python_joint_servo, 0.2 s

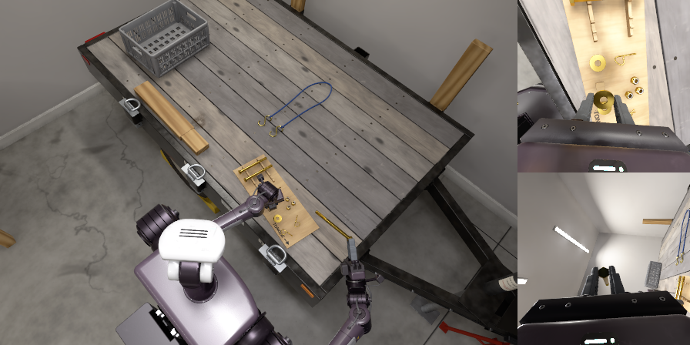R joints 4 28 -7 82 -38 53 103, 552 -167 1054, 50 73 46, 37 30 -88, 18. L joints 6 3 -13 92 19 -86 60, 523 186 827, 22 5 -98, 89 -42 18, 37. Torso joints 798. Base. Camera 17 -194 2246, 35 33 -88, 73 -68 4
right.servo_j([0.074, 0.495, -0.128, 1.437, -0.662, 0.918, 1.792])
right.gripper.move(0.018)
left.servo_j([0.110, 0.046, -0.227, 1.609, 0.328, -1.496, 1.040])
left.gripper.move(0.037)
torso.move(0.798)
base.move(0.000, 0.000, 0.000)

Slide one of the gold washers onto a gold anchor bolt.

right.servo_j([0.204, 0.482, -0.273, 1.332, -0.711, 0.962, 1.762])
right.gripper.move(0.000)
left.servo_j([-0.055, 0.153, -0.346, 1.855, 0.410, -1.307, 1.101])
left.gripper.move(0.032)
